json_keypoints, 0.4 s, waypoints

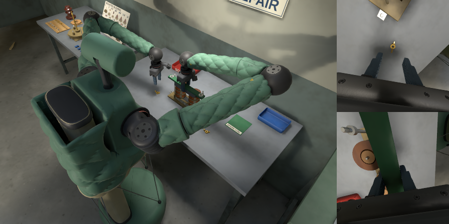R 535 -4 192, 0 0 -100, -100 -2 0, 32. L 509 238 121, 0 0 -100, -94 -35 0, 46. Base. Camera -222 -705 1092, 45 51 -74, 74 -67 -1
{"right": {"points": [535.8, -4.0, 312.1, 561.3, -3.7, 192.1, 509.4, -4.7, 192.2]}, "left": {"points": [508.5, 238.4, 241.2, 477.7, 226.6, 121.2, 539.6, 250.0, 121.2]}, "base": [0.0, 0.0, 0.000]}

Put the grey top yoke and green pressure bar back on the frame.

{"right": {"points": [588.5, 25.1, 319.8, 609.5, 25.4, 199.8, 567.6, 24.7, 199.8]}, "left": {"points": [506.0, 243.9, 178.7, 475.4, 231.7, 58.7, 537.0, 255.8, 58.8]}, "base": [-0.1, 0.0, 0.001]}
